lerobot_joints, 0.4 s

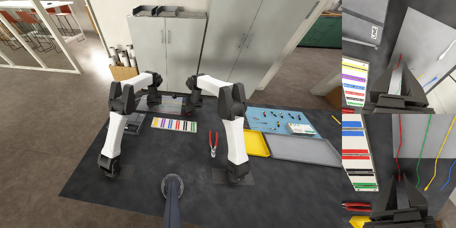R joints 23 40 68 72 90 107, 461 -83 44, -1 0 -100, 100 10 -1, 22. L joints 20 46 60 74 89 -68, 496 183 37, 1 -2 -100, 100 3 1, 22. Camera -83 3 641, 64 3 -76, 4 -100 0
{"right_j1.pos": 23.0, "right_j2.pos": 40.2, "right_j3.pos": 67.7, "right_j4.pos": 72.4, "right_j5.pos": 89.6, "right_j6.pos": 107.3, "right_grip.pos": 29, "left_j1.pos": 20.0, "left_j2.pos": 45.7, "left_j3.pos": 59.7, "left_j4.pos": 73.6, "left_j5.pos": 89.2, "left_j6.pos": -68.4, "left_grip.pos": 30}

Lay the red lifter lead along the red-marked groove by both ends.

{"right_j1.pos": 23.0, "right_j2.pos": 40.8, "right_j3.pos": 70.6, "right_j4.pos": 68.7, "right_j5.pos": 89.7, "right_j6.pos": 107.3, "right_grip.pos": 24, "left_j1.pos": 20.0, "left_j2.pos": 47.4, "left_j3.pos": 59.6, "left_j4.pos": 72.7, "left_j5.pos": 89.6, "left_j6.pos": -68.5, "left_grip.pos": 24}
